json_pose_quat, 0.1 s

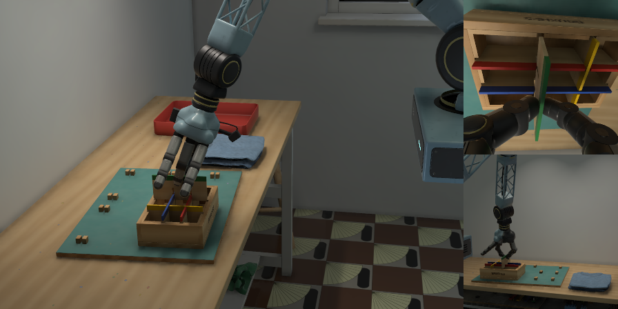R 701 -20 135, 33 14 -93, -9 99 11, 0, tips 0 -12 175, 30 126 156, 0 8 177, -30 119 162. Camera 289 1389 755, 19 -91 -36, -98 -19 -3
{"arm": {"position": [0.701, -0.020, 0.135], "rotation": [0.171, -0.035, 0.983, 0.064], "gripper": 0.000, "thumb": [0.000, -0.012, 0.175], "index": [0.030, 0.126, 0.156], "middle": [0.000, 0.008, 0.177], "ring": [-0.030, 0.119, 0.162]}}

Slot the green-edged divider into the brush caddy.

{"arm": {"position": [0.700, -0.020, 0.130], "rotation": [0.170, -0.039, 0.983, 0.064], "thumb": [0.000, 0.005, 0.166], "index": [0.030, 0.125, 0.156], "middle": [0.000, -0.019, 0.162], "ring": [-0.030, 0.125, 0.156]}}
